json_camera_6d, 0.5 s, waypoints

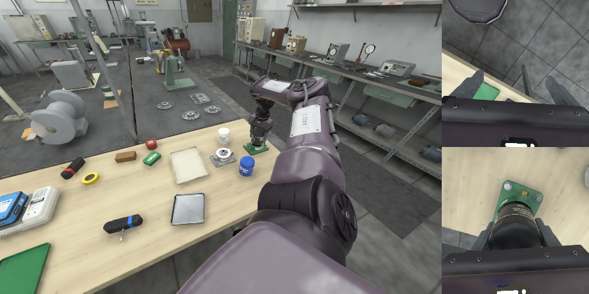R 200 -52 846, 0 75 66, -77 -42 48, 68. L -463 363 61, 0 75 66, -59 53 -61, 110. Base. Head -54 41. Camera 592, 0 -75 -66
{"right": {"position": [0.200, -0.052, 0.846], "rotation": [-0.644, 0.505, -0.575, -0.765, -0.423, 0.485], "gripper": 0.068}, "left": {"position": [-0.463, 0.363, 0.061], "rotation": [0.807, 0.387, -0.445, -0.590, 0.530, -0.609], "gripper": 0.110}, "base": [0.000, 0.000, 0.000], "head": [-0.940, 0.716]}

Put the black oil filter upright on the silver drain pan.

{"right": {"position": [0.198, -0.055, 0.843], "rotation": [0.377, 0.611, -0.696, -0.926, 0.248, -0.283], "gripper": 0.058}, "left": {"position": [-0.464, 0.364, 0.061], "rotation": [0.807, 0.387, -0.445, -0.590, 0.531, -0.608], "gripper": 0.110}, "base": [0.000, 0.000, 0.000], "head": [-0.940, 0.716]}
